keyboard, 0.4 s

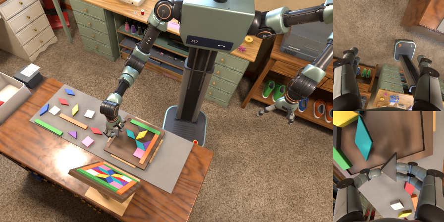R -220 1119 568, 0 100 0, -69 0 -73, 28, tips 0 -23 129, 12 22 131, -12 22 130. L 560 857 531, 0 100 0, -98 0 18, 126, tips 0 75 145, 12 -74 147, -12 -74 147. Base. Camera 2084, 5 84 54, 100 -6 0

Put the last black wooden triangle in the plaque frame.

R> d62 f8 s79 q14 x15
